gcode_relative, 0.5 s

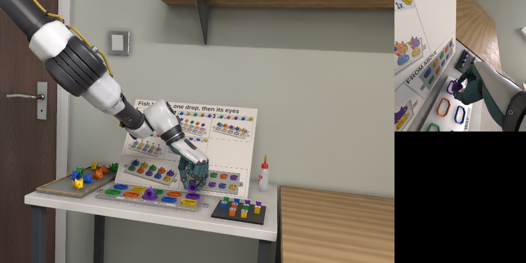R 242 -678 46, 2 0 -100, -15 -99 -1, 11, tips 15 28 124, 16 63 125, 6 45 63, -10 43 56, -22 41 51. Base. Camera -756 -734 336, 99 5 -13, 6 -100 6

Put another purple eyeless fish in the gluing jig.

G91 G1 X2.8 Y-0.4 Z-11.1 A0.0 B0.0 C0.0 S0.0
